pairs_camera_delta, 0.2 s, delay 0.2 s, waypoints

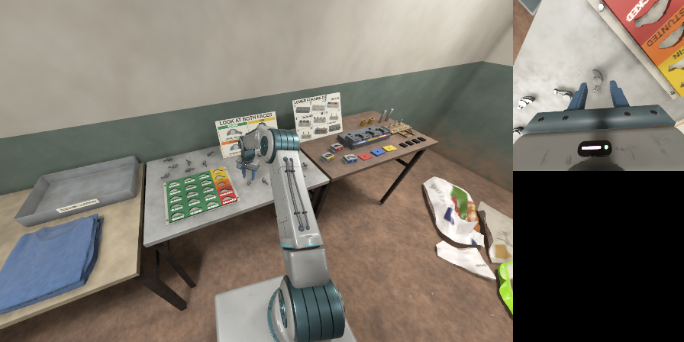R -43 31 997, 0 74 68, -94 -23 25, 42. Base. Camera 756, 0 -73 -68

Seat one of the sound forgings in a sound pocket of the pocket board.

position x=+1 y=+6 z=+6
